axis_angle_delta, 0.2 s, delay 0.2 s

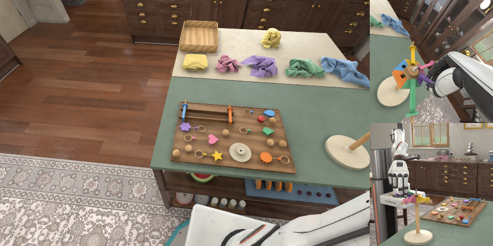R 529 -481 1056, 1 -8 -100, 66 -75 7, 5, tips 20 52 176, 33 79 177, 8 79 178, -14 61 79, -31 59 72. Base. Camera 14 173 1514, 60 15 -79, 25 -97 0

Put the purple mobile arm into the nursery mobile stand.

position: -0.1 0.1 -0.4; rotation: -0.96 -0.28 0.00 0.8; gripper: 0.0; thumb: 0.3 3.4 -1.5; index: -0.3 -1.7 -0.7; middle: 0.0 -1.8 -0.9; ring: 0.0 0.0 0.0; little: 0.1 0.0 0.0
base: 0.0 0.0 0.0
